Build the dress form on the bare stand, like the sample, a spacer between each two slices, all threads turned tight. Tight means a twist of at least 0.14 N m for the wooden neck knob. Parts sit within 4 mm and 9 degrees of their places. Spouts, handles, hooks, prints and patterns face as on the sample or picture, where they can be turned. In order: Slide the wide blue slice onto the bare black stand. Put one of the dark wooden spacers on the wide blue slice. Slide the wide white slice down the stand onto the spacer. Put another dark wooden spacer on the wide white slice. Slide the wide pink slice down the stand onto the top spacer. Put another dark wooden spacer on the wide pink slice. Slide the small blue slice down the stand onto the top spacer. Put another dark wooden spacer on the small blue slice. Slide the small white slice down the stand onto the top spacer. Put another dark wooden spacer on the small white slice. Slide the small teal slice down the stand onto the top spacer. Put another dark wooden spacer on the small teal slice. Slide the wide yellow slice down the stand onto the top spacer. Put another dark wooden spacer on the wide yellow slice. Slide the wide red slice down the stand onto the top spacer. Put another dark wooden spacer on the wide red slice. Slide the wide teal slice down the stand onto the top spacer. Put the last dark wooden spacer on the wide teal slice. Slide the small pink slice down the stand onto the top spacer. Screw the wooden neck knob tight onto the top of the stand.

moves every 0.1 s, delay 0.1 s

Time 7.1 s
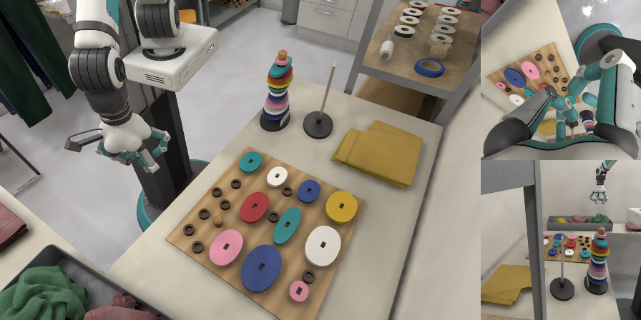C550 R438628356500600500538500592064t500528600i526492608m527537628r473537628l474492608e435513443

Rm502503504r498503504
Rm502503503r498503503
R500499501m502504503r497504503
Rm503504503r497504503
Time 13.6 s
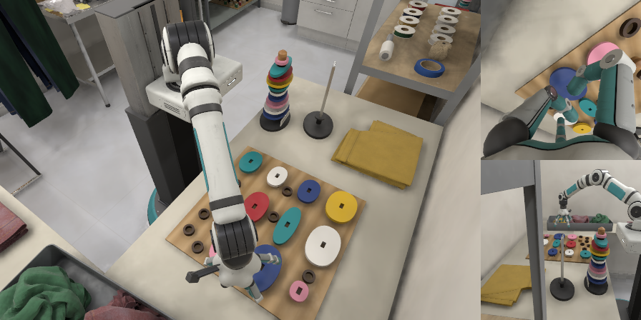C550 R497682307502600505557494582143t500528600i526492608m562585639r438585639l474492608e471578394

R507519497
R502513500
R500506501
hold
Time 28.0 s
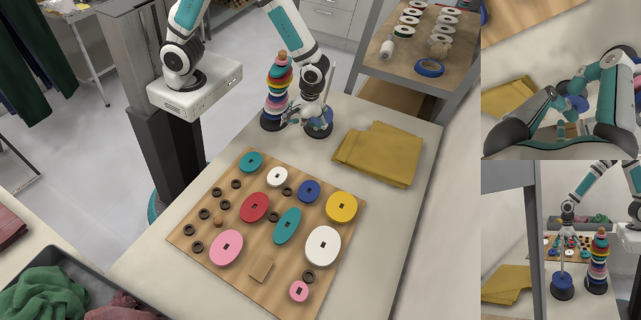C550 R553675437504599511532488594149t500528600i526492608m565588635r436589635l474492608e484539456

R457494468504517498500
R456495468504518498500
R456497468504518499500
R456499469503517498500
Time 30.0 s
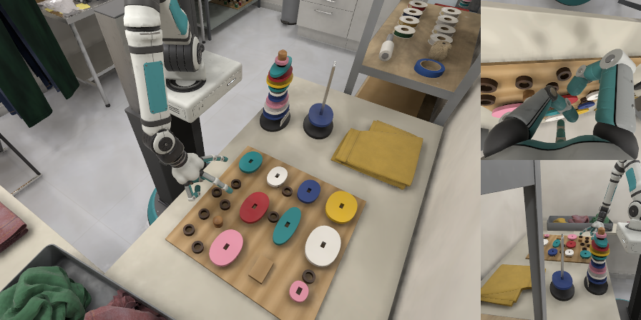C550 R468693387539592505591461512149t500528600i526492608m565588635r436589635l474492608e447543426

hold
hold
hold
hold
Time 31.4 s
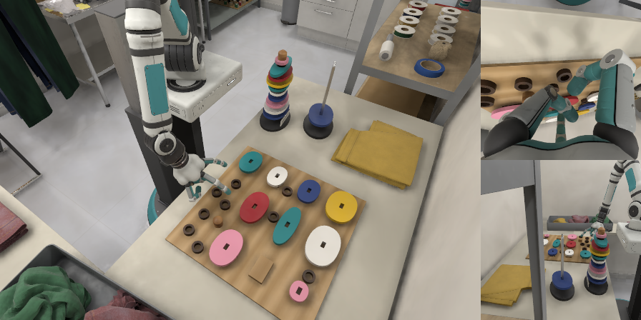C550 R468694388539592505591461512129t500528600i526492608m556577644r445577643l474492608e447543425

Rm490486506r510486505
Rm490487504r510486504
Rm492489503r510486503
Rm494492501r508489502
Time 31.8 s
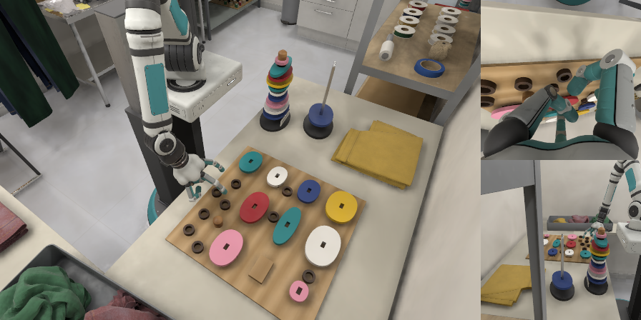C550 R468694388539592505591461512103t500528600i526492608m545561650r456561649l474492608e447543425

Rm495494500r506491500
Rm496495500r504494499
Rm496495499r503495499
R500500500m497495499r503495499
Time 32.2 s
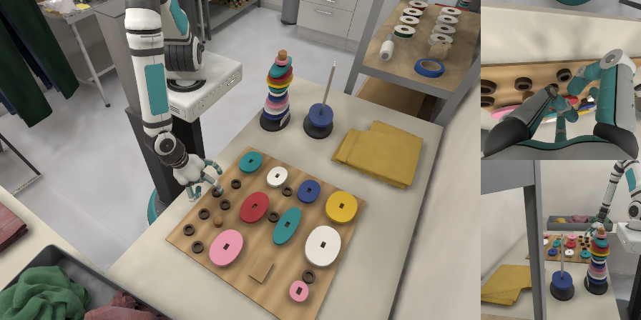C550 R468694388539592505591461512087t500528600i526492608m539553651r464550650l474492608e447543425

R500505500m497496499r503495498
R499511500m497496499r503496498
R499517500m497496498r503496498
R500520500m497496498r503497498
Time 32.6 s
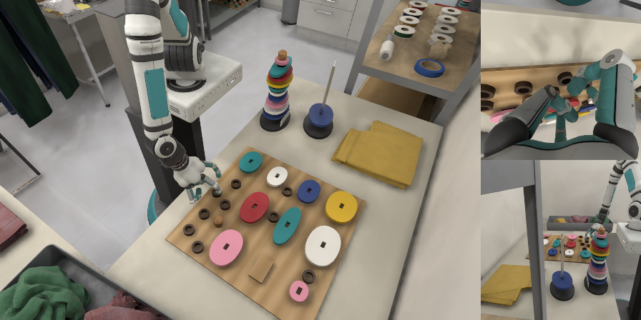C550 R468698387539592505591461512078t500528600i526492608m535548650r468544648l474492608e447545422

R500517501m497496498
R499513501m497496498
R500510501
R500507500
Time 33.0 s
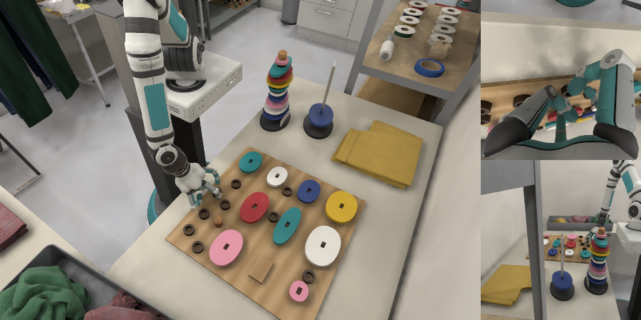C550 R468705387539592505591461512072t500528600i526492608m531543647r470541646l474492608e446550415

R500504500
hold
hold
hold
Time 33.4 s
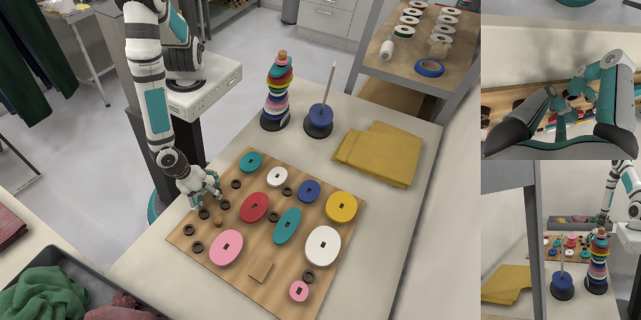C550 R468707387539592505591461512071t500528600i526492608m530542646r470541646l474492608e446552413

Rm494492501r505493502
hold
Rm494492501r505492501
Rm494491500r507491500
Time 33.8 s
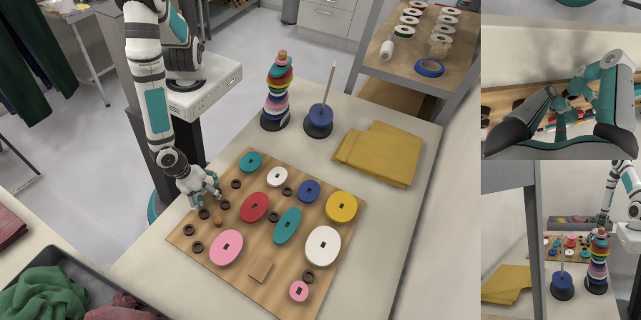C550 R468707387539592505591461512063t500528600i526492608m526536647r473538648l474492608e446552413

Rm494491500r507489499
Rm494491499r507489498
Rm494491499r508488497
Rr507490497
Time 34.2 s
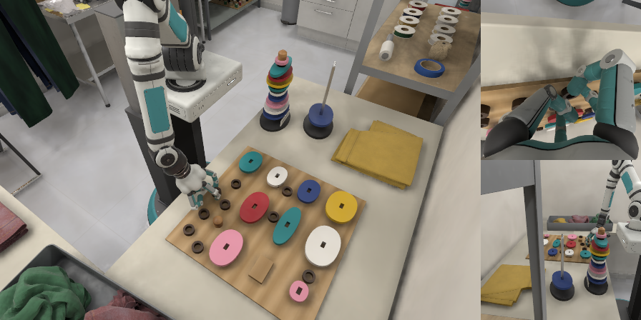C550 R469706387540592505591460512057t500528600i526492608m524533649r476533648l474492608e446551413

Rr507492498
Rr506494498
hold
hold
R499496501
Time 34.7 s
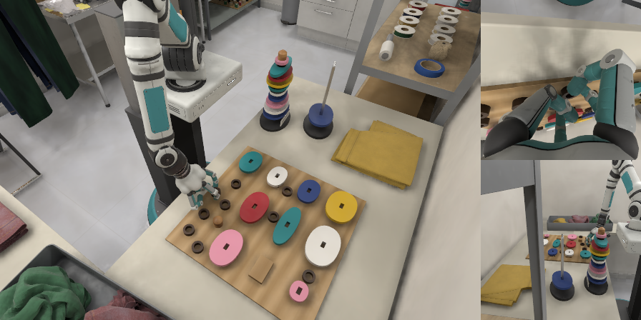C550 R468706387540592505591460512055t500528600i526492608m525532649r476530648l474492608e446551413

R499490501
R500483500m494497499
R502476500m495500499r506496498
R508467499r507494498
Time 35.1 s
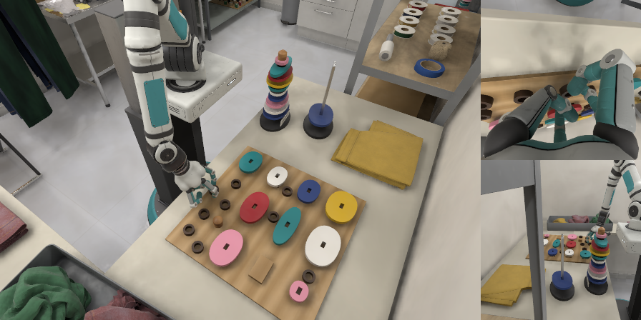C550 R468701387539592505591461512050t500528600i526492608m524527648r476527647l474492608e446548417

R514459498500501500500r507493498
R521456497500504500500
R526456496500506500500m494498499
R530458496500508500500
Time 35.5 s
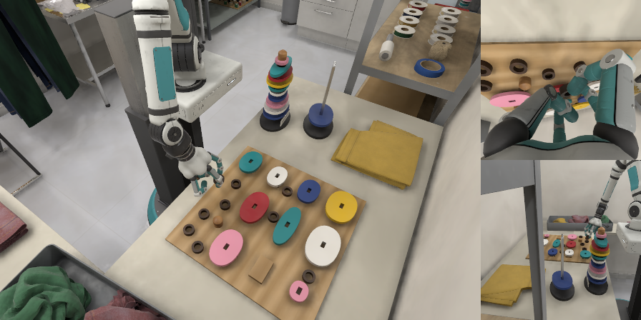C550 R476683386539592503592461508048t500528600i526492608m525528649r478521646l474492608e450539434

R533459497500510499500
R535461498501512498500
R535462499500513499500
R536463501500513499500
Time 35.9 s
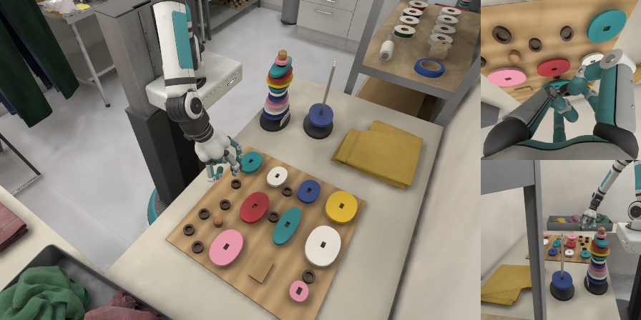C550 R491665384539592497592461493047t500528600i526492608m525528649r478520646l474492608e453533452

R536465502500513499500
R535467503500513499500
R534469504500512498500
R533471507500512498500
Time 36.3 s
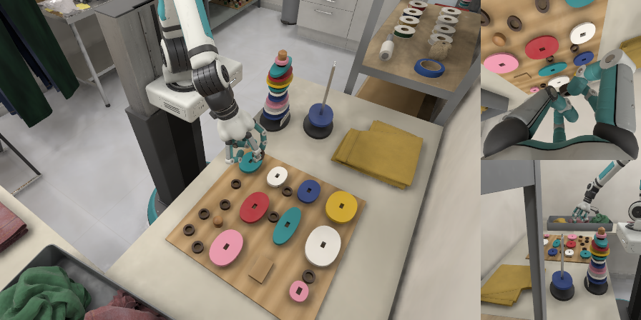C550 R507650385538592489588460476047t500528600i526492608m525528649r478520646l474492608e451531466

R532473508501511499500
R531474510501511499500
R530476512500511499500
R528477514500510499500
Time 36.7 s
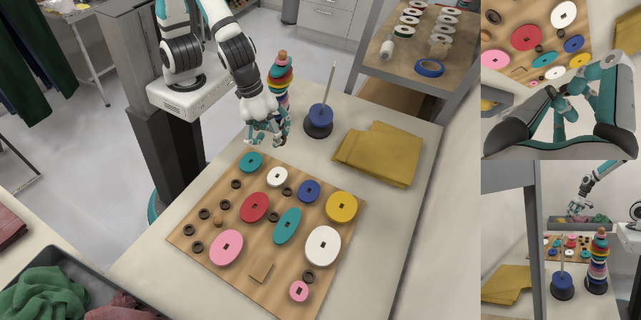C550 R521638389536591482583460461047t500528600i526492608m525528649r478520646l474492608e448531473

R527478515500510499500
R527480517500510499500
R526481520500510499500
R525482521500510499500
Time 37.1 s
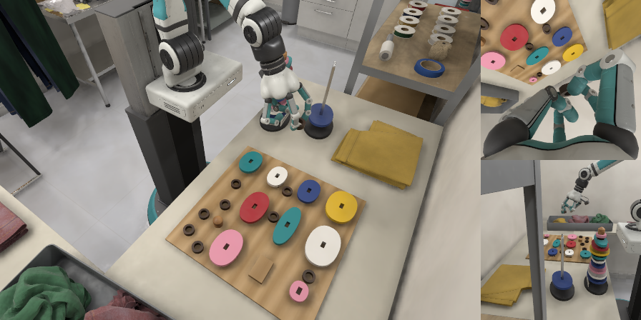C550 R534629396534591476575459449047t500528600i526492608m525528649r478520646l474492608e445531475

R525483523500510499500
R525484526500510499500
R525485529501510499500
R525485531501511499500
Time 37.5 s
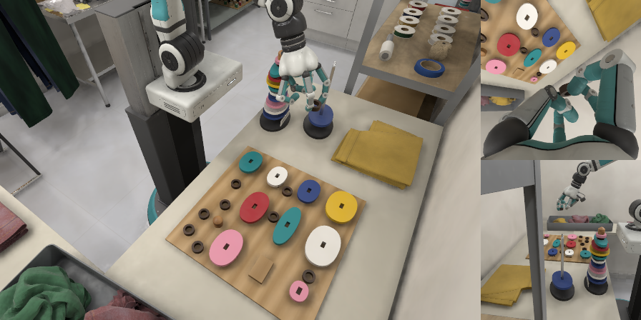C550 R545621407530591471566458438047t500528600i526492608m525528649r478520646l474492608e443532474

R525486533500512499500
R526487537500512499500
R526488541500513500500
R525490543500514500500
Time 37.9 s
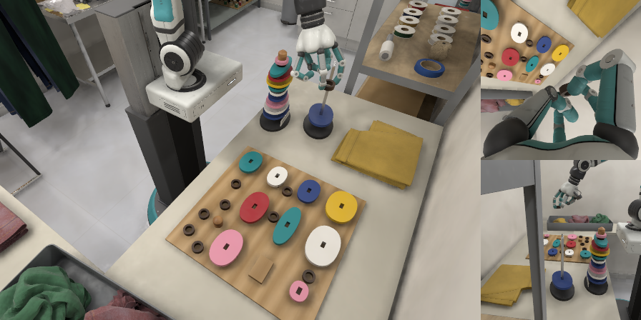C550 R557615423525590465554457428047t500528600i526492608m525528649r478520646l474492608e446531471

R524492545500513499500
R523494546500513499500
R521496546501514499500
R520499546501514499500
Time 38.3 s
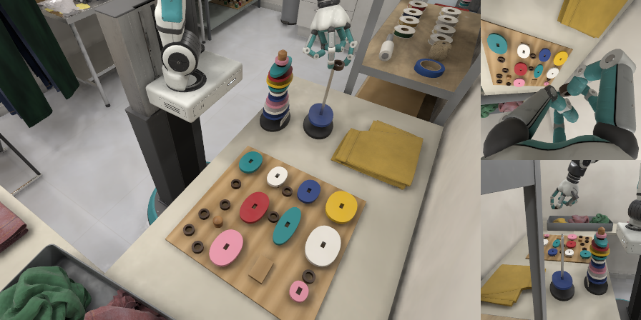C550 R568612443517590460537456418047t500528600i526492608m525528649r478520646l474492608e456531469

R519501547500513499500
R518505548500512500500
R516510547500511500500
R514516545500509499500
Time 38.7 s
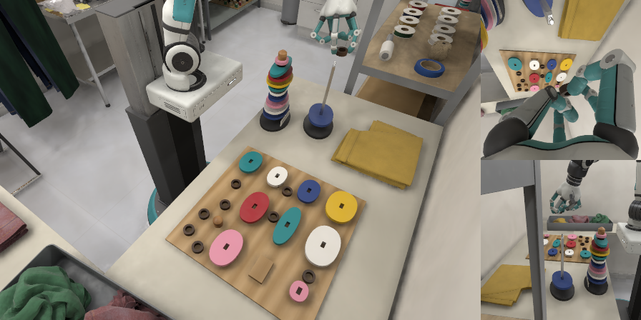C550 R577614465509590457520456413047t500528600i526492608m525528649r478520646l474492608e471534473

R511521541500507499500
R507525531501504500500
R503526521501502500500
R500521510
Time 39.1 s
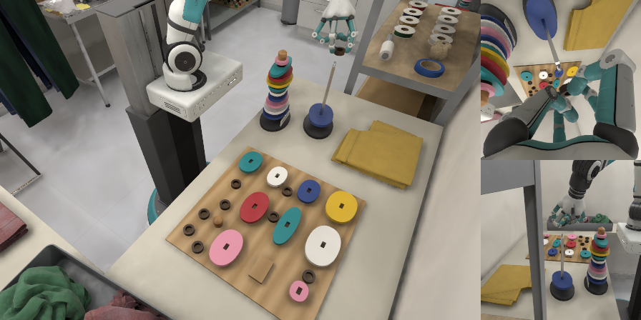C550 R582624481505590456512456411047t500528600i526492608m525528649r478520646l474492608e483538479

R499515503
R498507500
hold
hold
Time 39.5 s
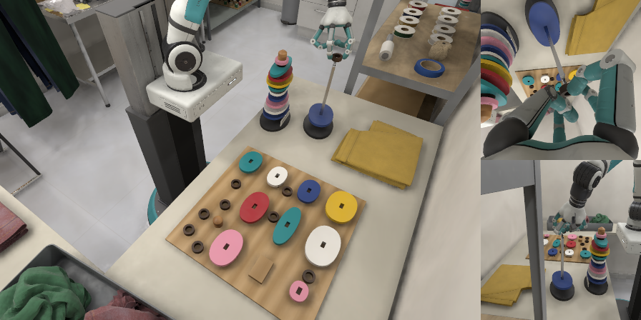C550 R582630483506590456511456411047t500528600i526492608m525528649r478520646l474492608e486540481

hold
R499499499
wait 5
R497499499
hold
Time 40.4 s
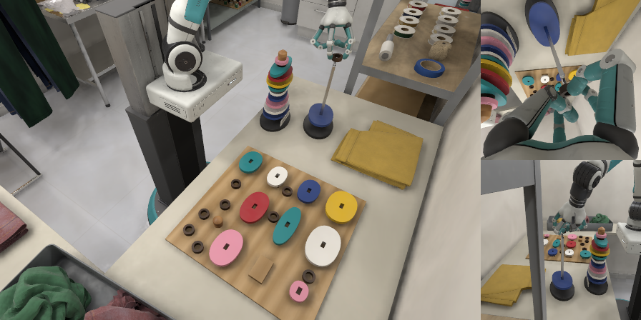C550 R582630483506590456512456411047t500528600i526492608m525528649r478520646l474492608e486540481

R498498499
hold
hold
R498500500499500501500
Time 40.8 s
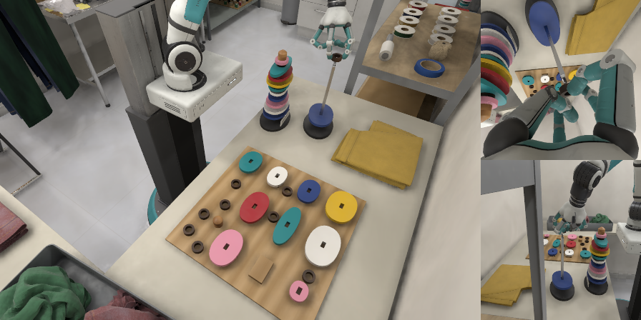C550 R581630482506590456512456411047t500528600i526492608m525528649r478520646l474492608e486539481

R498501500498500502500
R498501500497500502500
R498501499497500501500
R498503499498500501500
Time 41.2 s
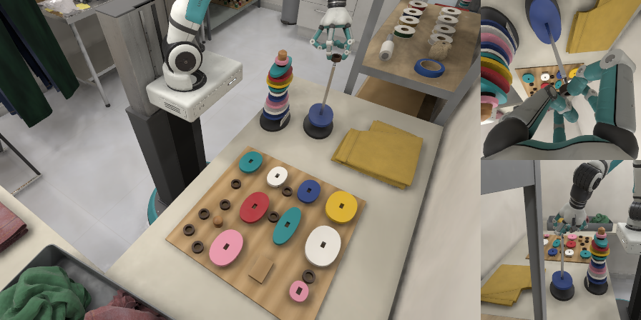C550 R581630483503588453513453413047t500528600i526492608m525528649r478520646l474492608e487540482

R498506499498500501500
R499508500
R499508500
R498508499
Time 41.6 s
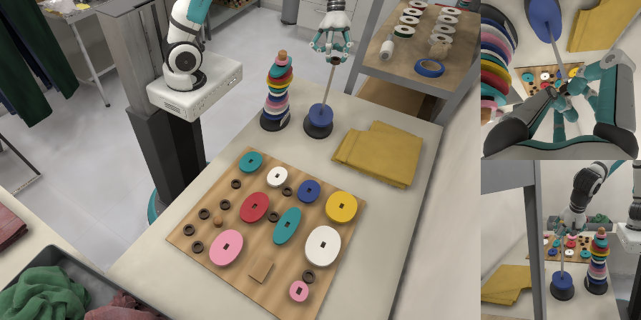C550 R581633483502587451513451414047t500528600i526492608m525528649r478520646l474492608e489541483

R498509499
R499511499
R499515500
R498523500
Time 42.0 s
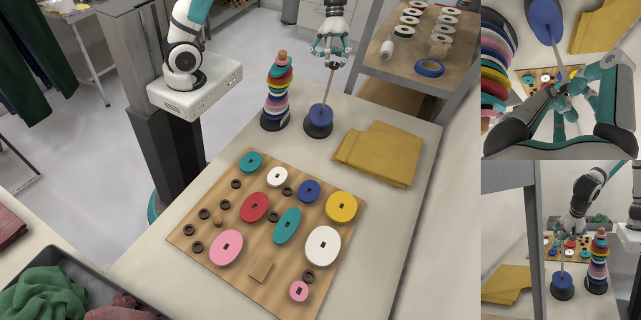C550 R581638482502587451513451414047t500528600i526492608m525528649r478520646l474492608e491542483

R498532500
R499538499
R499540499
R498540500
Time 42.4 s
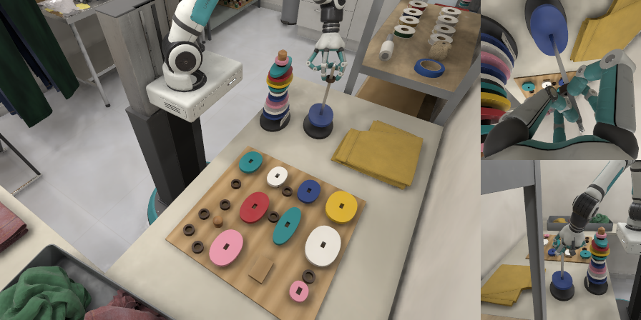C550 R581654482502587451513451414047t500528600i526492608m525528649r478520646l474492608e496545485

R498541500
R499541499
R499540499
R499539500t500500501
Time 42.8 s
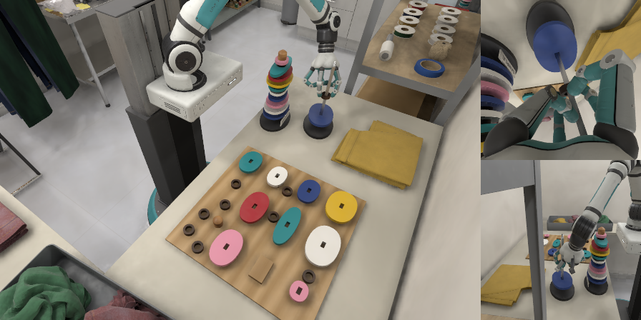C550 R581672482502587451513451414047t500528599i526492608m525528649r478520646l474492608e504552488

R498538500t500500502
R498531499t500500503
R499522499t500500502
R499514499t500499500
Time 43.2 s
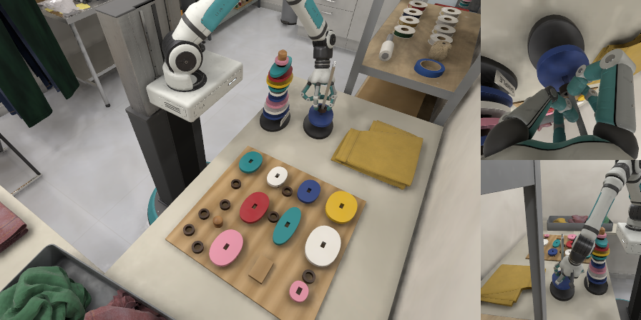C550 R581688482502587451513451414047t500528600i526492608m525528649r478519646l474492608e511559490

R499509499t500497499
R499504499
Rt500501500
hold
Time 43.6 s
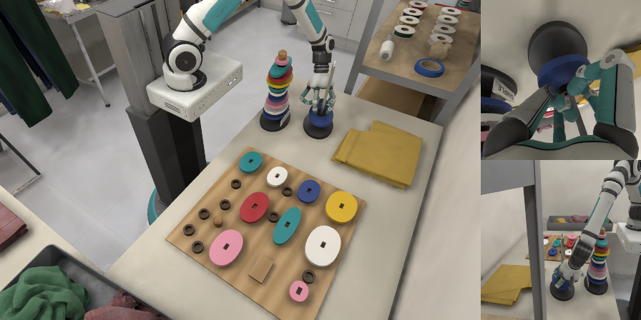C550 R581691482502587451513451414046t500526599i526492608m525528649r478519646l474492608e514562491

hold
Rm509513502r495508500
Rt500500501m510514502r490513504
Rm511514502r490513504
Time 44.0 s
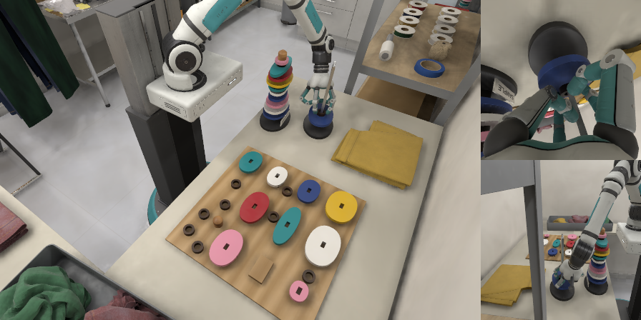C550 R581692482502587451513451414052t500528600i526492608m528533650r477522646l474492608e514562491

Rt500499499m511514500r489513503
Rt500498497m511514499r489514501
Rt500498498m510514498r489514501
Rt500500501m509515497r492516500
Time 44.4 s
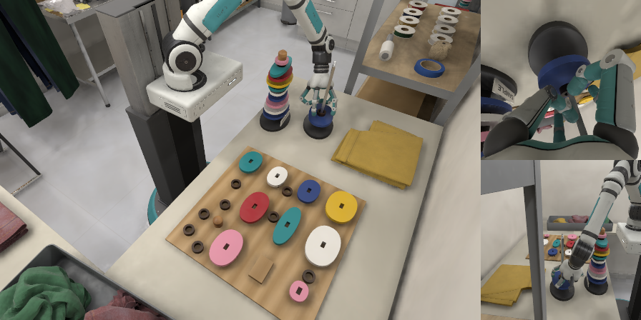C550 R581692482502587451513451414080t500527598i526492608m541550651r464539650l474492608e514562491

Rt500501502m508516496r493517499
Rm508515496r494517498
Rt500501501m506512496r493517497
Rm505509497r492516496
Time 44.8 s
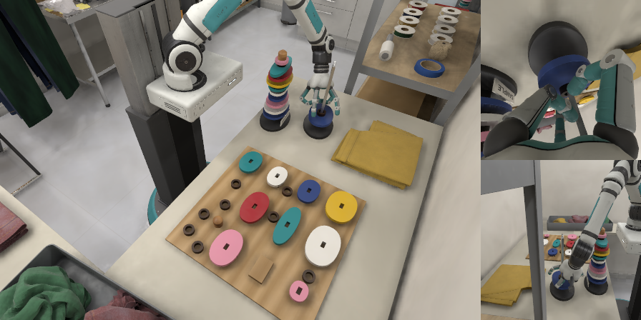C550 R581692482502587451513451414107t500527600i526492608m551568647r455558649l474492608e514562491

Rm504507497r492514495
R499498500m503506498r493511496
R498493501t500501503m503505498r494508497
R498487503t500501504r496505498
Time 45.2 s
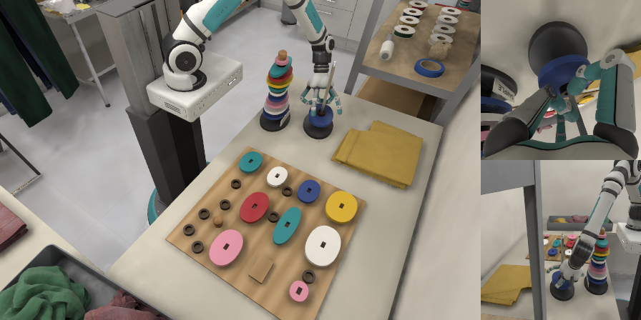C550 R581691482502587451513451414126t500528600i526492608m555576644r447574645l474492608e514562491

R498480506t500500501m502503499r496505498
R498472508t500499498
R497462510t500499497
R497453512
